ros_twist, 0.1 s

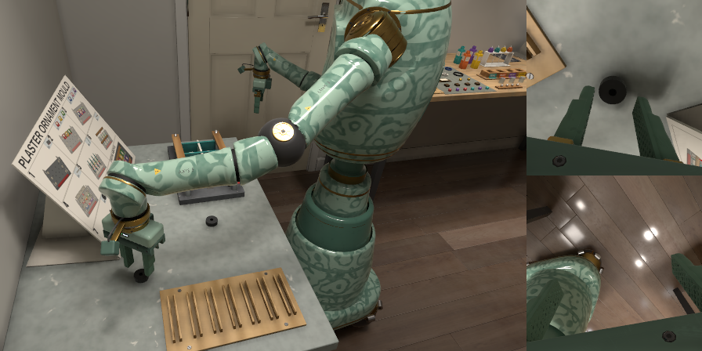R 356 -384 -9, 0 0 -100, 0 -100 0, 110. L 476 581 43, 0 0 -100, 96 -26 0, 40. Base. Camera 201 1098 679, 6 -82 -58, -99 -13 8

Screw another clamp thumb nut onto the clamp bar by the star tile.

right_twist: {linear: {x: 0.000, y: 0.000, z: 0.000}, angular: {x: 0.00, y: 0.00, z: 0.00}}
right_gripper: {position: 0.110}
left_twist: {linear: {x: -0.002, y: -0.003, z: -0.043}, angular: {x: 0.00, y: 0.00, z: 0.00}}
left_gripper: {position: 0.040}
cmd_vel: {linear: {x: 0.000, y: 0.000}, angular: {z: 0.00}}
